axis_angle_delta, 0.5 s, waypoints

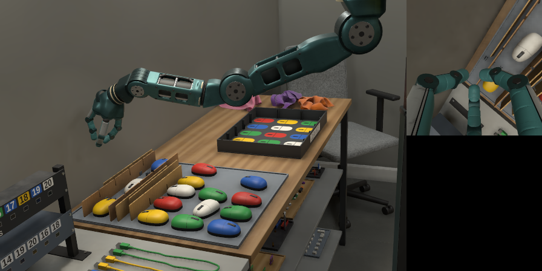R 815 -64 209, 41 -15 -90, -85 30 -44, 19, tips 0 -18 152, 15 9 153, -15 9 153. Base. Camera 345 1374 701, 10 -94 -32, -99 -8 -7

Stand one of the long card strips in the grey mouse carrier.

position: 0.0 0.2 -13.0; rotation: 0.23 0.97 -0.01 1.7; gripper: 2.0; thumb: 0.0 -0.1 0.1; index: 0.1 0.0 0.0; middle: -0.1 0.0 0.0
base: 0.0 0.0 0.0
